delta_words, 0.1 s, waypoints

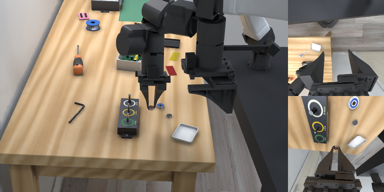R 41 713 1064, 2 94 -34, 100 -1 2, 15. L 200 579 890, 4 100 -3, 6 -3 -100, 75. Camera 791, 2 54 84, 100 -3 0

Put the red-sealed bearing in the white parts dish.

R right 80 down 10 near 16 tipnear 1 cw 1 close 10 L right 0 ccw 1
